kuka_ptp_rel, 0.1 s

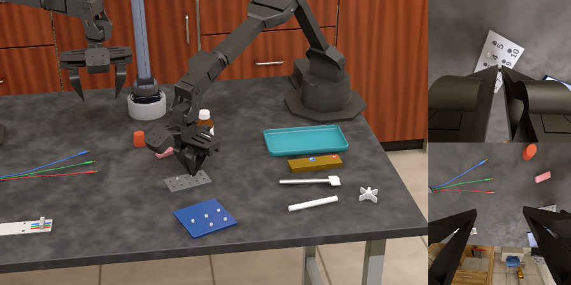R joints 60 11 81 -1 89 57, 269 -113 993, 1 -3 -100, -5 100 -3, 66. L joints 52 35 75 0 70 -1, 365 70 832, 0 -1 -100, 80 60 -1, 5. Camera 1692 -71 1690, -85 12 -51, 16 99 -3

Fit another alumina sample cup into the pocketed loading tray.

L: PTP_REL {A1 0.01, A2 0.24, A3 -0.31, A4 0.00, A5 0.06, A6 0.00}
L: GRIP(0.0)
